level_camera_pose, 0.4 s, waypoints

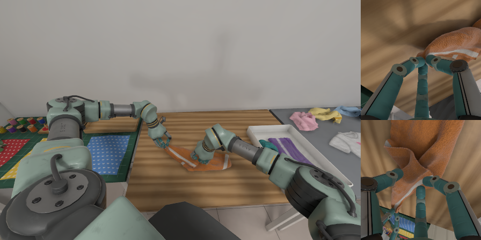R 93 587 412, -18 95 27, -39 19 -90, 29, tips 0 -43 147, 10 6 147, -11 6 147. L -95 588 496, 25 97 -5, 96 -25 14, 4, tips 0 19 147, 4 2 148, -6 1 148. Base. Head 37 39. Camera 1438, 0 63 77, 100 0 0
R523647353482595527461519410029t500500500i500500500m500500500 L476647374525597495596475514004t500500500i500500500m500500500 B500500500 E500500

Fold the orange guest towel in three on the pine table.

R523652354483595527461519410029i501500500m499500500 L476647374525597495596475514019t500483491i473511480m528512480
